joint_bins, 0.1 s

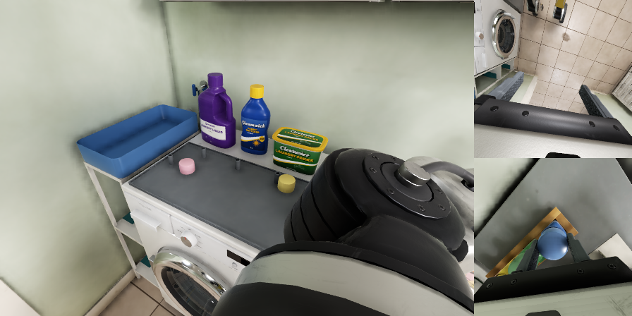R joints 106 140 -70 38 -124 87 17, -279 -732 147, -10 -16 -98, -84 55 0, 53. L joints 152 29 -120 90 -39 97 -130, 379 140 451, 0 0 -100, 0 100 0, 110. Torso joints 471. Base. Head -63 34. Camera 80 -79 513, 37 -74 -56, -89 -45 0

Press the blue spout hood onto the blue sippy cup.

128 128 128 128 128 128 128 92 128 128 128 128 128 128 128 255 128 128 128 128 128 128
